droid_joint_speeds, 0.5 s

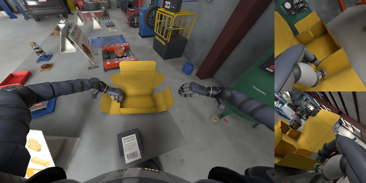R joints 38 71 -54 87 160 -52 -99, 512 -296 943, 25 57 -78, 30 72 63, 6, tips 15 37 123, 21 58 124, 4 59 125, -13 61 122, -28 63 109. L joints 79 41 -109 78 -31 48 97, 512 123 849, -14 -25 -96, -6 97 -24, 0, tips 16 -43 122, 16 -53 125, 7 -45 63, -10 -43 56, -22 -41 51. Torso joints 705. Base. Head 0 49. Camera 125 -1 1414, 66 0 -75, 0 -100 0

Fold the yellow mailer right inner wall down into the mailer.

[-0.27, -0.05, 0.19, -0.03, 0.11, 0.05, -0.16, 0.87, -0.001, -0.005, 0.002, 0.000, 0.005, 0.002, 0.000, 0.003, 0.001, 0.000, 0.000, 0.000, 0.000, 0.000, 0.000, 0.00, 0.00, 0.00, 0.00, 0.00, 0.00, 0.00, 1.00, 0.000, 0.000, 0.000, 0.000, 0.000, 0.000, 0.000, 0.000, 0.000, 0.000, 0.000, 0.000, 0.000, 0.000, 0.000, 0.000, 0.000, 0.000, 0.000, 0.00, 0.00]
